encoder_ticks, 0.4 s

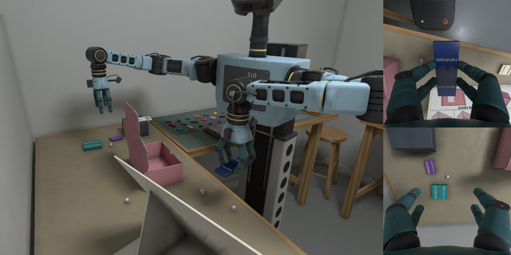R joints 74 82 -61 86 88 -103 -72, 435 -511 197, -1 2 -100, 24 97 2, 97, tips 19 -57 131, 19 56 131, -19 56 131, -19 -56 131. L joints 104 53 -100 135 96 -84 -9, 329 141 152, 0 0 -100, 0 100 0, 34, tips 18 24 130, 19 -27 131, -19 -26 131, -19 24 130. Torso joints 671. Base. Camera 855 528 521, -63 -69 -37, -74 67 1
2886,2977,1355,3027,3046,878,1225,97,19,-57,131,19,56,131,-19,56,131,-19,-56,131,3227,2650,905,3588,3141,1087,1949,34,18,24,130,19,-27,131,-19,-26,131,-19,24,130,671,0,0,2048

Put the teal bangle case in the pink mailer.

2878,2829,1260,2738,2983,1014,1113,97,19,-56,131,19,56,131,-19,57,131,-19,-56,131,3228,2651,906,3590,3143,1086,1950,19,18,1,121,19,14,110,-19,14,110,-19,-14,110,670,0,0,2048
